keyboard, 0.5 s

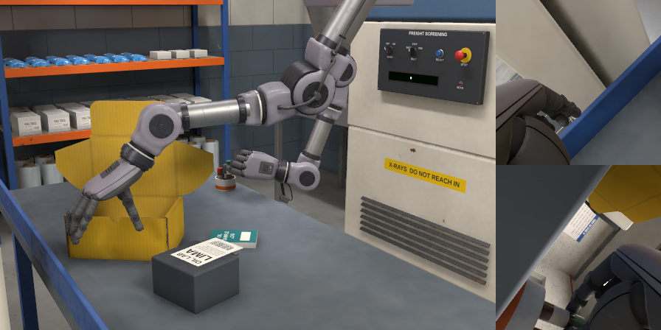R -55 427 1619, -77 -8 63, -60 -24 -76, 3, tips 15 33 124, 21 58 125, 5 44 63, -12 43 56, -28 40 51. L -266 391 1018, 0 100 0, 94 0 34, 96, tips 15 12 123, 26 -105 124, 5 -106 125, -16 -106 122, -40 -102 103. Base. Camera 505, 0 26 97, 100 1 0

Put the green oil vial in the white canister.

R> f20 x3
